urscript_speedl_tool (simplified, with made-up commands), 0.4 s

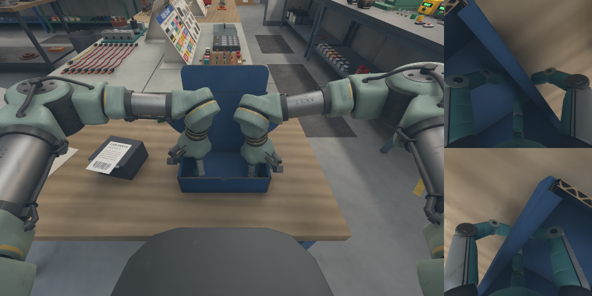R 122 481 362, 21 98 6, -98 20 5, 6, tips 0 -20 131, 3 3 131, -7 3 131. L -99 470 376, -20 98 8, -98 -21 6, 47, tips 0 32 132, 27 -16 132, -27 -16 133. Base. Head 0 46. Camera 490, 0 72 69, 100 0 0

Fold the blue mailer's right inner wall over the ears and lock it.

right: speedl(in_tool([-0.001, 0.003, -0.008, 0.00, 0.00, 0.00]), a=5)
right: rq_move(236)
right: set_thumb([0.000, -0.025, 0.010])
right: set_index([0.031, 0.019, 0.020])
right: set_middle([-0.031, 0.017, 0.019])
left: speedl(in_tool([-0.001, -0.005, -0.007, 0.00, 0.00, 0.00]), a=5)
left: rq_move(167)
left: set_thumb([0.000, 0.004, 0.005])
left: set_index([0.003, 0.000, 0.002])
left: set_middle([-0.003, 0.000, 0.000])
set_base([0.000, 0.000, 0.000])
set_head([0.00, 0.00])
